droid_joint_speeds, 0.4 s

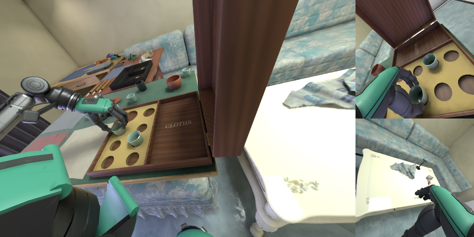R joints 112 66 -33 130 -90 115 -124, 438 -234 983, 0 0 -100, 100 0 0, 96, tips 15 -12 123, 21 106 124, 4 106 125, -13 107 122, -28 104 102. L joints 116 140 -78 121 126 -81 -55, 286 490 812, 0 1 -100, -80 60 1, 41, tips 15 -16 124, 24 -71 125, 6 -73 126, -10 -43 56, -22 -42 51. Torso joints 55. Base. Head 42 25. Camera 250 62 1065, 44 61 -66, 61 -74 -28

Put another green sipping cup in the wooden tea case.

[0.00, 0.00, 0.00, 0.00, 0.00, 0.00, 0.00, 0.00, 0.000, 0.000, 0.000, 0.000, 0.000, 0.000, 0.000, 0.000, 0.000, 0.000, 0.000, 0.000, 0.000, 0.000, 0.000, 0.00, 0.00, -0.01, 0.00, 0.00, 0.01, 0.00, 0.52, -0.001, 0.038, 0.003, 0.001, -0.017, 0.001, 0.000, -0.023, 0.005, 0.000, 0.000, 0.000, 0.000, 0.000, 0.000, 0.000, 0.000, 0.000, 0.000, 0.00, 0.00]
